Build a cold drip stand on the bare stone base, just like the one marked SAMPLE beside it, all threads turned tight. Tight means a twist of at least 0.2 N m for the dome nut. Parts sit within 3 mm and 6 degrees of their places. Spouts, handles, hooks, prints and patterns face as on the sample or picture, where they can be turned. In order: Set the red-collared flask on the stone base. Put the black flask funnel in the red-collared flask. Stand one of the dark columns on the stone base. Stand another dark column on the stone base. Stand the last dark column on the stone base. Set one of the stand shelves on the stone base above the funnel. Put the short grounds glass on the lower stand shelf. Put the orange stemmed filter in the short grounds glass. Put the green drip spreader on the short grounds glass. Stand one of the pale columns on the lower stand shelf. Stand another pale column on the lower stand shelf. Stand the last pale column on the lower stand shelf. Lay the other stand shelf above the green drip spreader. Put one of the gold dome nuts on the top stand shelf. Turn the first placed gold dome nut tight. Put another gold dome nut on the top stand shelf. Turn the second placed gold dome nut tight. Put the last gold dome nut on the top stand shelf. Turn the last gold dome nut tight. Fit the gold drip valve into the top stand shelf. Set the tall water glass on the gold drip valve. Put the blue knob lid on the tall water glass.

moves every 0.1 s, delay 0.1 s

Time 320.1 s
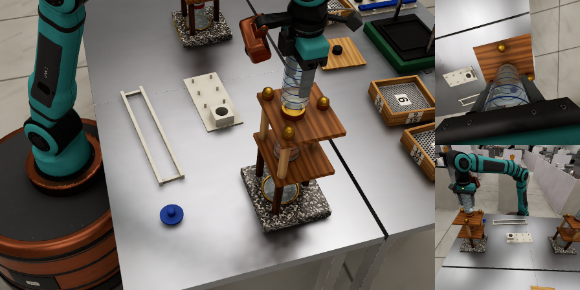C548 R537658430500600500527500404058

R499504500
R498504500
R498505500
R498504500
R498503500
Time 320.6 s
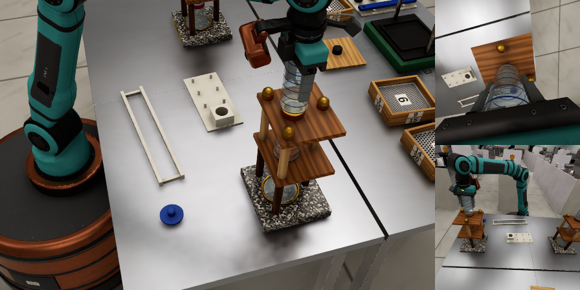C548 R537661429500600500527500404058

hold
R499498500
hold
hold
hold
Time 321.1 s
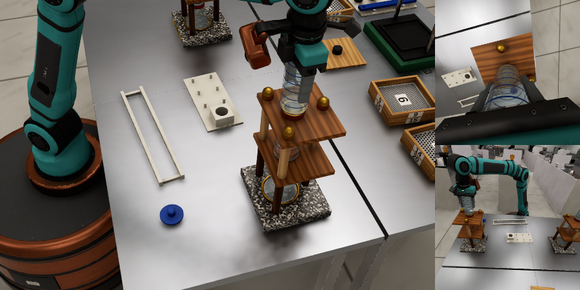C548 R537661429500600500527500404058

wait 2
R498501500
R498504500
R498508500
R499511500
R499513500500500501500
R499513500
